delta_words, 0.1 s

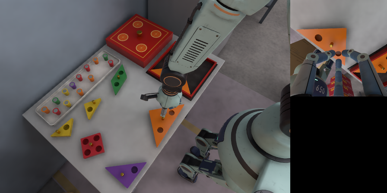R 78 649 295, 0 100 1, 36 0 93, 21, tips 0 -19 146, 16 9 146, -16 9 146. Base. Camera 1514, -1 88 47, 100 1 0

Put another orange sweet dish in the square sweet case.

R left 8 down 16 near 25 tipnear 1 cw 2t500500500i500500500m501499500 B500500500
